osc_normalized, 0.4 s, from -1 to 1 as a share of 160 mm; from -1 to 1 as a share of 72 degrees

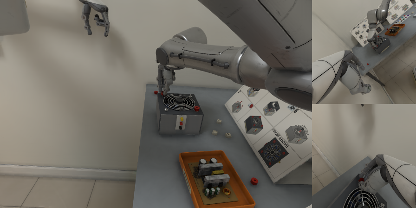R 548 -63 111, 0 3 -100, 54 84 3, 9, tips 16 37 134, 26 62 135, 6 61 134, -11 46 60. L 497 255 272, 0 0 -100, -56 83 0, 31, tips 13 -18 134, 16 -84 136, 7 -47 80, -11 -43 71. Base. Camera -1 -447 438, 69 52 -50, 63 -77 7

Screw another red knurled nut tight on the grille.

[0.002, -0.002, 0.005, -0.002, -0.008, -0.664, 1.00, -0.007, 0.007, -0.005, 0.000, 0.000, 0.000, 0.000, 0.000, 0.000, 0.000, 0.000, 0.000, -0.003, 0.000, 0.001, 0.000, 0.000, 0.000, 0.39, 0.000, 0.000, 0.000, 0.000, 0.000, 0.000, 0.000, 0.000, 0.000, 0.000, 0.000, 0.000, 0.000, 0.000, 0.000]
